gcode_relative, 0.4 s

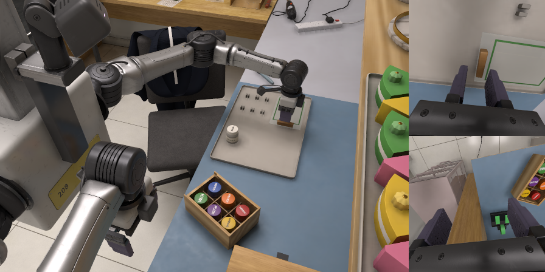R 340 -130 303, 0 0 -100, 0 100 0, 94. L 539 549 67, 0 0 -100, 4 100 0, 32. Camera 592 -395 877, -26 66 -71, 94 34 -3

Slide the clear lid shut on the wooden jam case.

T2 G91 G1 X1.1 Y7.4 Z-1.3 A0.2 B-0.1 C2.1 S31.8
